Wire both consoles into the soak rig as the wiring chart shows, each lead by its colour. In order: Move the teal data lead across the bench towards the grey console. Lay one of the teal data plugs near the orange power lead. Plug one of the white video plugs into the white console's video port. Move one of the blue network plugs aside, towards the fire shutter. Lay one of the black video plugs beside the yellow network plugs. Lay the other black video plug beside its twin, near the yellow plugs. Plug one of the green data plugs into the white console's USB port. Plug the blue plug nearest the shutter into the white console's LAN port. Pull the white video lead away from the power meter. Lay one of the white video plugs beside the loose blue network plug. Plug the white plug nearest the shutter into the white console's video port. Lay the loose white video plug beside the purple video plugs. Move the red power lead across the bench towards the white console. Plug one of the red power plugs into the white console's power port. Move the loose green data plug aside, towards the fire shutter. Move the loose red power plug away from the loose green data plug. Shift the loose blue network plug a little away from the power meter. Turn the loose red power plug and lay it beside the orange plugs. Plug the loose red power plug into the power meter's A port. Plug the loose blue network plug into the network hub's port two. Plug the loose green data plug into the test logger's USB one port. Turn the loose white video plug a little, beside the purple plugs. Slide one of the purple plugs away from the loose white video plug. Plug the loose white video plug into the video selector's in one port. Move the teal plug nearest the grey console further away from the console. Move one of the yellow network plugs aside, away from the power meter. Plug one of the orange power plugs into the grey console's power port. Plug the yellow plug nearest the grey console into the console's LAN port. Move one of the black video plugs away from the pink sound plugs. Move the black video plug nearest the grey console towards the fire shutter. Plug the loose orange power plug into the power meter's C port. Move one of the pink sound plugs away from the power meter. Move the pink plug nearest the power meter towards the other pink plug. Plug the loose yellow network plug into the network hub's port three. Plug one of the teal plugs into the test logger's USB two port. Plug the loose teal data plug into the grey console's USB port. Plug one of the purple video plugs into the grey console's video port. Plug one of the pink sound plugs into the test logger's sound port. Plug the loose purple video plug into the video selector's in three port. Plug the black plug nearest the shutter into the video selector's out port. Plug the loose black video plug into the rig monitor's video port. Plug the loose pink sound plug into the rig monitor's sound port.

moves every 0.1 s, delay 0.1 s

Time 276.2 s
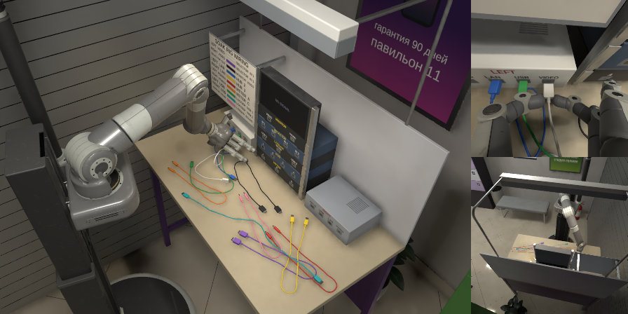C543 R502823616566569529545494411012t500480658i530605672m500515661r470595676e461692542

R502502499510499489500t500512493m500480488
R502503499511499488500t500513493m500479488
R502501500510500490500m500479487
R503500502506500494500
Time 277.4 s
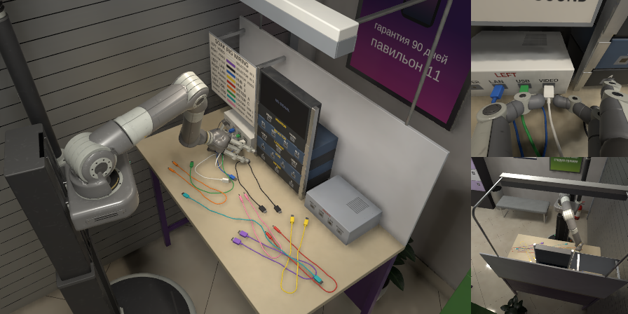C543 R503823617576551540546501411012t500480658i530605672m500516660r470596676e461701543

hold
hold
R506500502t500511494i500505497m500481490r500501499
R504500501t500505497i500505496m500491495r500513493
R501500500t500498499i500512491m500503498r500524485
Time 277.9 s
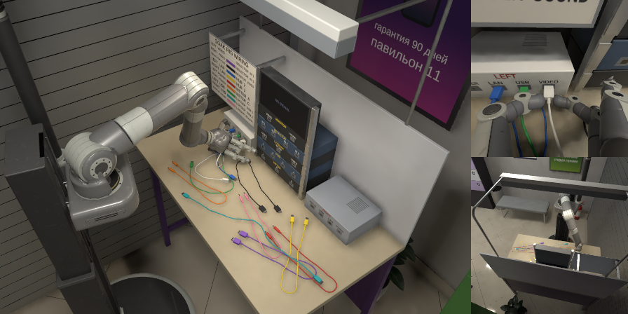C543 R504823617576551540546501411012t500480658i530606671m500516660r470596676e461701543

R499499499t500495500m500507500
R496497497t500495500i500512491m500508500r500516488
R492493495i500509492r500509493
R489486492m500502500
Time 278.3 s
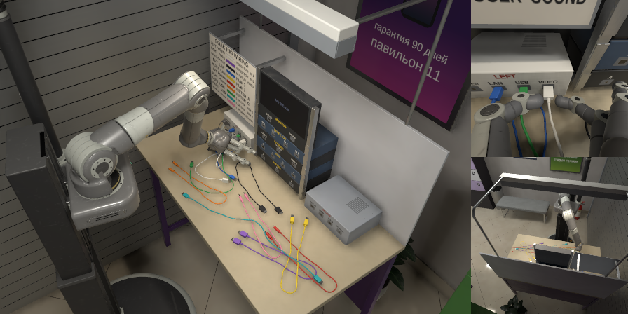C543 R503822616576551540546502411021t500477658i530618662m500521660r470620661e461700543

R488479489500501500500
R489477483498507501500e498477496
R492480478497513503500
R497489477496516504500
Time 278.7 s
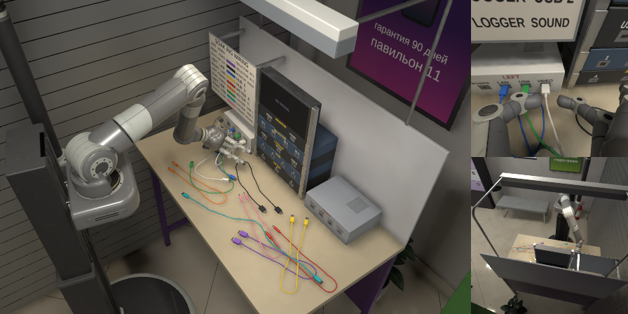C543 R498814611577552537542502409025t500475658i530624657m500523660r470625657e461691542

R502497476495518503500
R503501476495518504500
R501501476495518504500
R498501475496518504500
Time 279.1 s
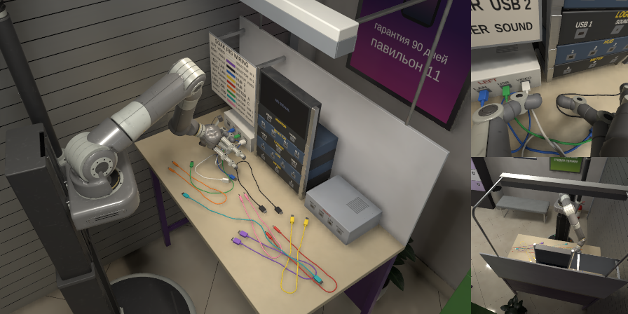C543 R498812600580558514519498402025t500475658i530624657m500523660r470625657e459687542

R495501474496518505500
R492501470496518505500e501498498
R488502466497518505500
R484504461497518506500
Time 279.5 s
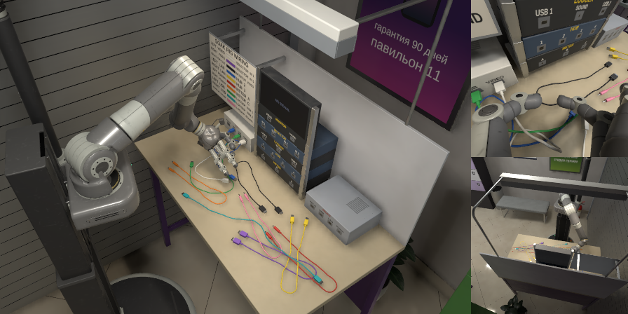C543 R496812587577563490493493401025t500475658i530624657m500523660r470625657e458685542

R482506460497518506500
R484515465498515505500
R488525473498511504500e506517501
R492528484499507502500e506524503
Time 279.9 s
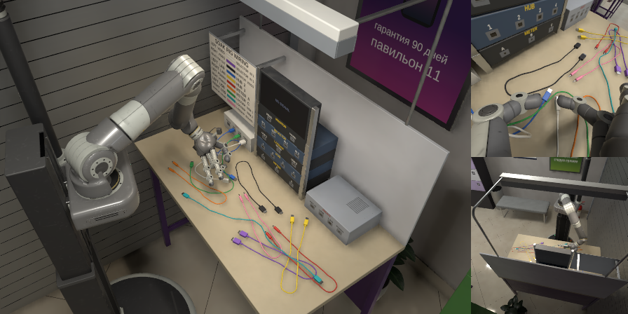C543 R488815570566569470469489405025t500475658i530624657m500523660r470625657e458684541

R496525493e502521505
R498514497
R500504499
hold
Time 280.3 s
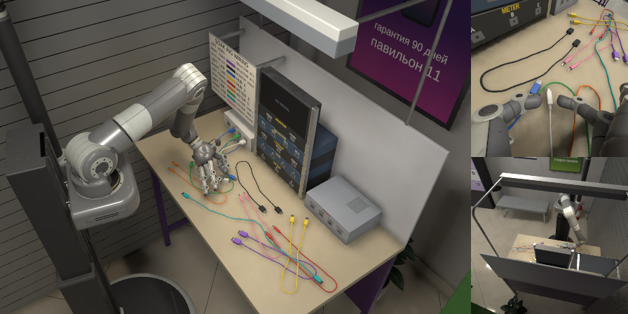C543 R486825566563569466464487408025t500475658i530624657m500523660r470625657e460692543

hold
R499504498499499501500
R498507497
R499509497
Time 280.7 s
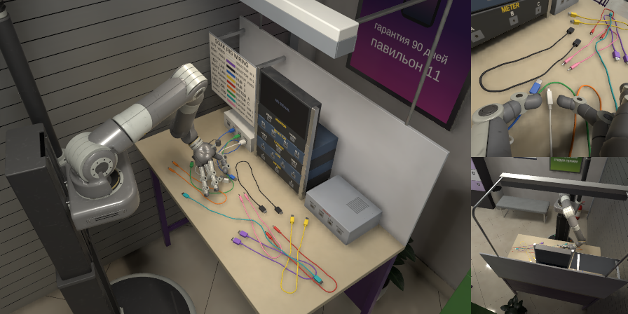C543 R486826566563570466464486408025t500475658i530624657m500523660r470625657e460693543

R500509499
R500507500
R499504500
R500502500
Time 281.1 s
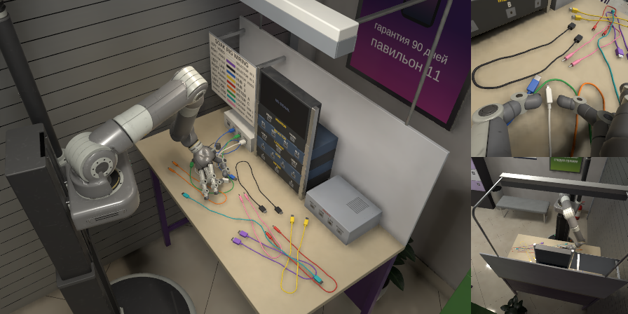C543 R486830565563570465465486407025t500475658i530624657m500523660r470625657e460696543

hold
hold
Rt500505500m500496500
Rt500506500m500495500
Rm500495500
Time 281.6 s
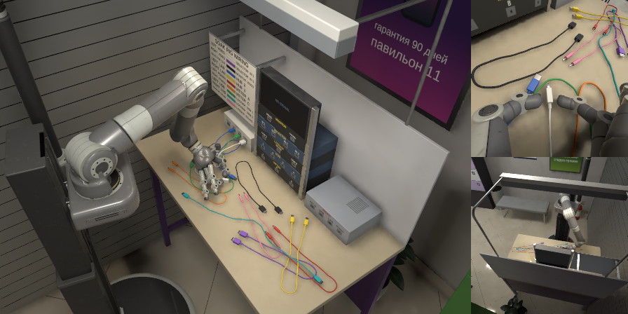C543 R486830565563570466465487407023t500476657i530624657m500522660r470625657e460696544

Rm500495500
R500500499t500503500m500495500
Rm500495500
Rt500503500m500495500
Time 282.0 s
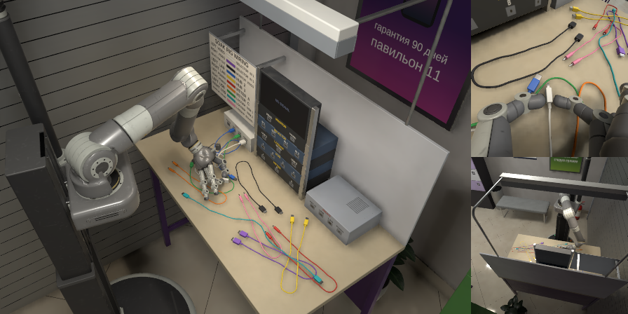C543 R486831565563570466465486407012t500481658i530624657m500516660r470625657e460696544

Rt500501500m500499500
Rt500501499i500499501m500497498r500499501
Rt500504498i500495504m500494497r500495504
Ri500493506r500491508
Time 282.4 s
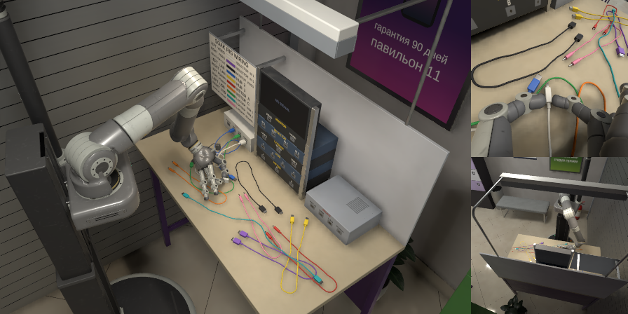C543 R486830565563570466465486407008t500482658i530624657m500514660r470625657e460696544

Ri500492506
Ri500492506m500494497r500492506
Ri500492506r500492506
Ri500492505r500492506
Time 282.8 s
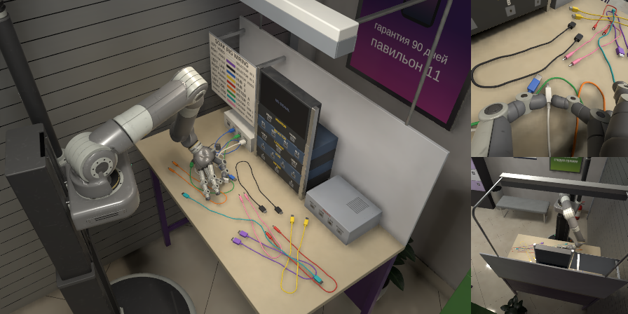C543 R486830565563570465465486407007t500483658i530616664m500513660r470617663e460696544

Ri500492505r500492506
Ri500492505
Ri500492504
R500494499501501499500t500506497i500493504m500491496
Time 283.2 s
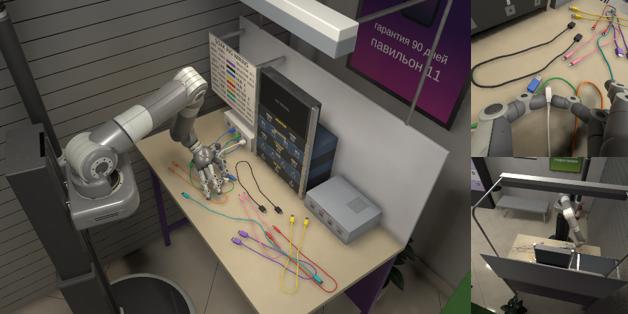C543 R485830565562570465465485408007t500483658i530606670m500512660r470614666e460696544

R498485498500502497500i500493504
R492477494499506495500i500495503m500491495
R486472489499511494500i500495502e487482507
R483472485498514493500e486485508
